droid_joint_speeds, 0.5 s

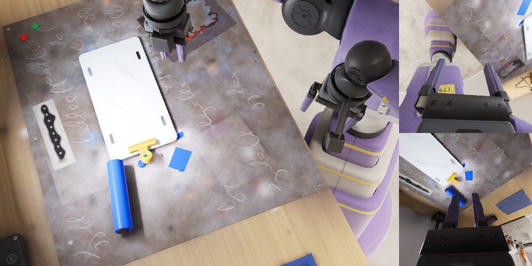R joints 27 121 -4 104 124 -100 2, 241 -352 269, 2 2 -100, -14 99 2, 22. L joints 113 11 -73 114 111 -89 108, 229 -67 224, 0 -20 -98, 1 -98 20, 68. Torso joints 350. Camera 716 -23 1053, -39 -25 -89, -42 90 -7

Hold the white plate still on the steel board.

[-0.31, -0.14, 0.23, -0.22, -0.08, 0.03, -0.56, 1.00, -0.25, -0.02, 0.06, 0.04, -0.48, 0.57, 0.07, 0.00, 0.000]
